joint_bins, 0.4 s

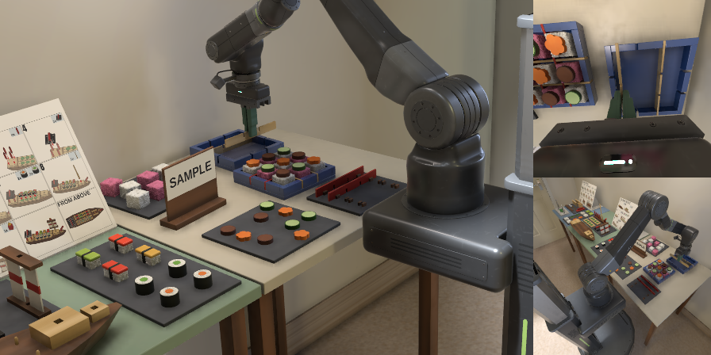R joints 5 60 60 0 60 -92, 686 -120 78, -1 0 -100, 100 -6 -1, 3. Torso joints 491. Base. Camera -763 1358 800, 64 -67 -38, -74 -67 -6

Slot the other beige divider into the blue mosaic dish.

127 144 106 126 131 131 0 128 128 128 128
